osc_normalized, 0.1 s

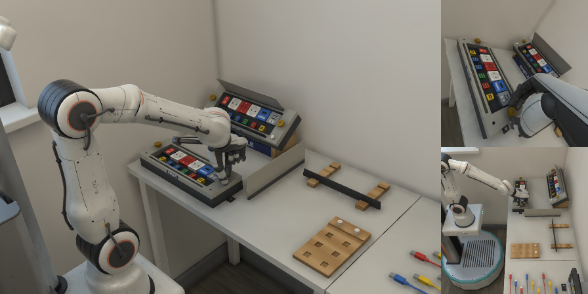R 519 85 76, 2 1 -100, 82 58 2, 20, tips 11 47 174, 34 88 177, 8 88 175, -14 61 80, -31 60 72. Base. Camera -303 -835 929, 57 64 -52, 71 -70 -8

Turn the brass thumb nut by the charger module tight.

[-0.003, -0.001, -0.002, 0.000, 0.000, 0.000, 0.70, 0.013, -0.004, 0.006, -0.003, 0.012, 0.003, 0.000, 0.019, 0.009, 0.000, -0.002, 0.009, -0.004, 0.000, 0.007, 0.000, 0.000, 0.000]
